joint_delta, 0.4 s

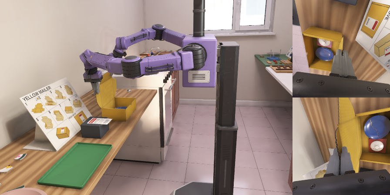R joints 111 25 72 92 -72 -84 5, 600 -66 1099, 45 -2 -89, -89 4 -45, 7. L joints 85 26 99 63 -52 -105 -21, 622 125 1036, -3 -24 -97, 100 -2 -3, 2. Torso joints 825. Base. Camera 34 1479 1439, 20 -93 -30, -98 -20 -5

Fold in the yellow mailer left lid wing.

R510534434678180537738493 L500497500493503497500498 T501 B500500500
